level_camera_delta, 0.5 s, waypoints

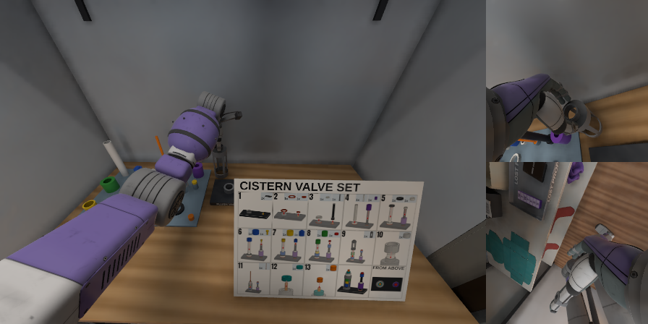R 115 661 -46, -96 12 26, 17 97 15, 96, tips 15 -12 123, 21 106 124, 4 106 125, -13 107 122. L -105 354 581, 0 100 0, 26 0 -97, 48, tips 15 -16 125, 24 -78 125, 6 -80 125, -10 -40 66. Base. Head 9 37. Camera 1338, 0 61 79, 100 0 0

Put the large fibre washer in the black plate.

R500500500t500500500i500500500m500500500r500500500 L461475474500484500499t500500500i500500500m500501500r500500500 B500500500
